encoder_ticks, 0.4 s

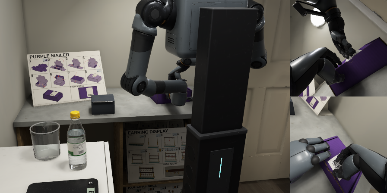R joints 17 39 -50 109 22 -63 39, 488 -92 938, -16 -1 -99, 92 36 -15, 25, tips 17 26 124, 25 67 125, 6 69 125, -14 67 121. L joints 4 16 -63 93 98 61 -81, 467 -31 914, 77 -2 -64, -64 3 -77, 31, tips 16 -23 124, 26 -70 125, 6 -70 125, -15 -71 121. Torso joints 846. Base. Camera -1048 626 1457, 89 -31 -33, -32 -95 2
2236,2487,1474,3287,2295,1328,2490,25,17,26,124,25,67,125,6,69,125,-14,67,121,2089,2229,1327,3106,3168,2745,1128,31,16,-23,124,26,-70,125,6,-70,125,-15,-71,121,846,0,0,2048

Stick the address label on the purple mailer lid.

2203,2497,1467,3316,2277,1320,2504,24,17,26,124,25,67,124,6,68,127,-14,67,121,2093,2226,1329,3099,3166,2744,1131,29,18,-24,124,25,-70,125,6,-70,125,-14,-70,121,845,0,0,2048
